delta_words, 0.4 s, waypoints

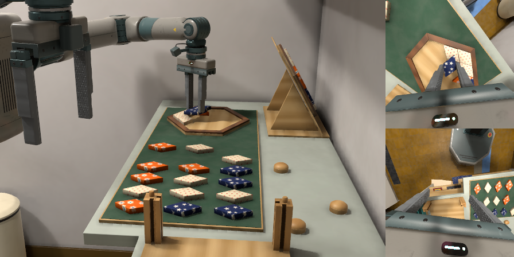R -215 236 724, 0 100 0, 37 0 93, 128. L 9 435 1499, -1 100 -1, -75 0 66, 40. Base. Camera 500, 0 32 95, 100 0 0

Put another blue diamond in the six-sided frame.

R right 0 L right 13 down 2 away 36 ccw 5 close 40 B500500500
